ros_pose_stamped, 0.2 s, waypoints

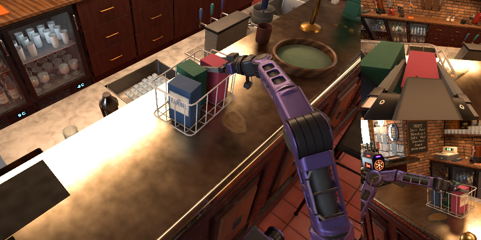R 699 -255 157, 91 -3 -41, -3 -100 1, 80. Camera 84 501 797, 52 -49 -70, -69 -72 -1
pose: {position: {x: 0.6987, y: -0.2551, z: 0.1570}, orientation: {x: 0.839, y: -0.008, z: 0.544, w: 0.012}}
gripper: {position: 0.0799}

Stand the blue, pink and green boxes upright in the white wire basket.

pose: {position: {x: 0.6923, y: -0.2551, z: 0.1631}, orientation: {x: 0.839, y: -0.008, z: 0.544, w: 0.012}}
gripper: {position: 0.0800}
